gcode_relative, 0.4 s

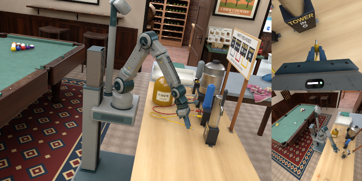R 506 -239 87, 43 -13 -89, -28 -96 1, 15. Base. Camera 253 -1494 797, -7 92 -39, 99 12 11

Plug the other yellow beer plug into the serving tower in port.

G91 G1 X34.0 Y9.5 Z-14.7 A-0.2 B-1.9 C10.4 S0.0
